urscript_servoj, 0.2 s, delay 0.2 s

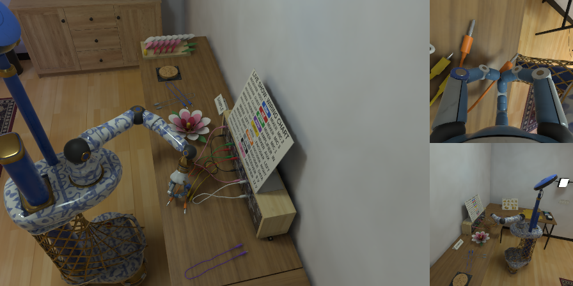R joints -25 91 -79 96 58 77 150, 389 -241 46, -50 -25 -83, -75 60 28, 4, tips 0 -12 132, 7 4 129, -7 6 132. Torso joints 590. Base. Camera 49 -1073 1430, 38 56 -74, 86 -51 5
servoj([-0.4396, 1.5939, -1.3813, 1.6789, 1.0068, 1.3438, 2.6163])
rq_move(248)
set_thumb([0.000, -0.012, 0.132])
set_index([0.007, 0.004, 0.129])
set_middle([-0.007, 0.006, 0.132])
set_torso([0.590])
set_base([0.000, 0.000, 0.0000])

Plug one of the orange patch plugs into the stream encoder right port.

servoj([-0.4510, 1.5263, -1.4644, 1.6986, 0.9378, 1.4082, 2.5749])
rq_move(255)
set_thumb([0.000, -0.005, 0.129])
set_index([0.004, 0.002, 0.128])
set_middle([0.000, 0.000, 0.127])
set_base([0.000, 0.000, -0.0001])
